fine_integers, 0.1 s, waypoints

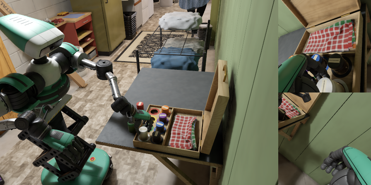R 426 -374 200, 14 2 -99, 99 9 14, 35, tips 15 22 124, 21 71 125, 4 72 125, -13 72 122, -27 73 109. L 622 -65 78, 0 0 -100, -79 -62 0, 36, tips 15 -13 124, 21 -64 126, 4 -66 125, -12 -57 121, -28 -59 109. Base. Camera 881 -825 837, -28 79 -55, 96 28 -8
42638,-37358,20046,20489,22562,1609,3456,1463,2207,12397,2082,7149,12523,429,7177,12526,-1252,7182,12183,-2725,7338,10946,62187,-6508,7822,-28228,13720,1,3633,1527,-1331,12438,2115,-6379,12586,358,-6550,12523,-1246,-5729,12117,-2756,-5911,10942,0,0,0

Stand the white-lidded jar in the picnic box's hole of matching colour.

42625,-37344,20066,20459,22475,1693,3461,1475,2186,12399,2078,7163,12520,432,7182,12523,-1247,7119,12178,-2716,7296,10945,62119,-6512,6990,-28159,13681,-87,2238,1641,-3012,12235,2046,-5284,12239,384,-6111,12363,-1248,-5795,12111,-2755,-5906,10943,22,52,6
